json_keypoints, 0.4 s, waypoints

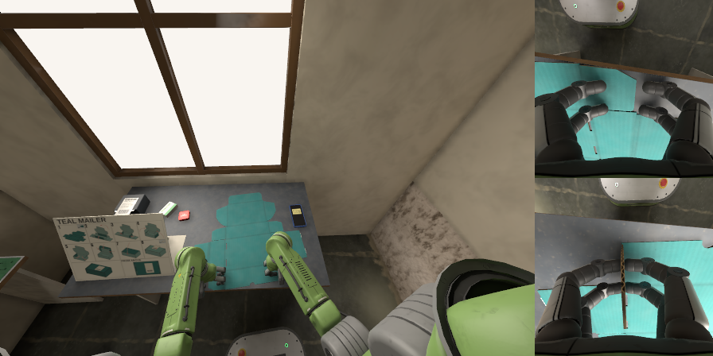R 378 -92 12, 1 0 -100, 0 100 0, 0, tips 19 -7 129, 18 6 130, -18 7 131, -18 -8 130. L 378 194 -1, 0 -8 -100, 0 100 -8, 44, tips 19 30 130, 18 -30 130, -18 -30 131, -18 29 130. Base. Camera 110 -11 869, 70 -10 -70, -14 -99 0
{"right": {"points": [377.7, -91.6, 132.2, 378.4, -102.0, 12.3, 378.4, -82.0, 12.2], "thumb": [18.5, -7.5, 129.3], "index": [18.4, 6.5, 130.2], "middle": [-18.4, 6.7, 130.5], "ring": [-18.4, -7.6, 130.1]}, "left": {"points": [378.0, 203.3, 118.6, 377.9, 225.6, -3.5, 378.2, 161.8, 1.6], "thumb": [18.7, 30.1, 129.9], "index": [18.4, -29.8, 130.5], "middle": [-18.4, -29.6, 130.5], "ring": [-18.4, 29.3, 129.8]}, "base": [0.0, 0.0, 0.000]}

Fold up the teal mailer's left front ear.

{"right": {"points": [377.7, -91.1, 128.8, 377.9, -101.6, 8.9, 377.9, -81.6, 8.8], "thumb": [18.5, 3.5, 122.2], "index": [18.4, -13.5, 116.2], "middle": [-18.4, -14.1, 115.2], "ring": [-18.4, 15.4, 113.1]}, "left": {"points": [377.8, 190.9, 116.2, 377.3, 212.6, -6.1, 377.6, 148.7, -0.6], "thumb": [17.7, 30.2, 130.9], "index": [18.4, -29.1, 130.4], "middle": [-18.4, -29.1, 130.0], "ring": [-18.4, 29.8, 130.8]}, "base": [0.0, 0.1, 0.000]}
